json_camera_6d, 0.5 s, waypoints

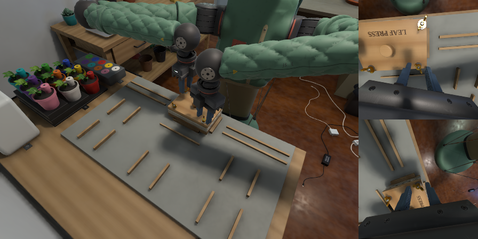R 26 -132 789, 0 66 75, 66 -57 49, 36. L 88 -10 681, 1 66 75, 62 59 -52, 36. Camera 598, 0 -66 -75
{"right": {"position": [0.026, -0.132, 0.789], "rotation": [-0.754, -0.493, 0.435, 0.657, -0.569, 0.494], "gripper": 0.036}, "left": {"position": [0.088, -0.010, 0.681], "rotation": [0.783, -0.471, 0.407, 0.622, 0.586, -0.518], "gripper": 0.036}}

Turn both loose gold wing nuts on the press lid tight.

{"right": {"position": [0.026, -0.132, 0.789], "rotation": [-0.916, -0.303, 0.262, 0.401, -0.690, 0.602], "gripper": 0.000}, "left": {"position": [0.088, -0.010, 0.681], "rotation": [0.559, -0.624, 0.546, 0.829, 0.421, -0.368], "gripper": 0.000}}
